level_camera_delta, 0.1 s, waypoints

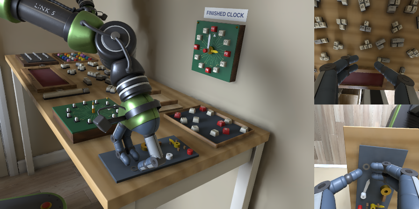R -22 298 413, 0 100 0, -68 0 73, 16, tips 0 -17 129, 12 16 131, -12 16 131. L -278 166 1065, 0 100 0, 57 0 -82, 35, tips 0 26 144, 12 -27 146, -12 -27 146. Base. Camera 1129, 2 37 93, 100 -6 0

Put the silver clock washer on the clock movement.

R500505500500501499500t500500501i500500500m500500500 L500500500500500500487t500495499i500503499m500503499 B500500500
